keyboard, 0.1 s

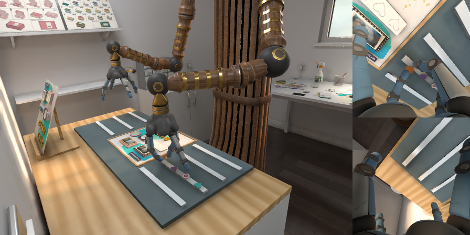R -373 349 1355, 0 100 0, -79 0 -61, 195, tips 0 -110 179, 146 0 158, 0 109 178, -146 0 158. L -72 450 759, 0 100 0, 79 0 61, 19, tips 0 19 179, 134 0 166, 0 -20 180, -135 0 166. Base. Camera 505, -2 36 93, 100 6 0

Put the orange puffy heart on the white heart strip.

L> r3 w2 x15
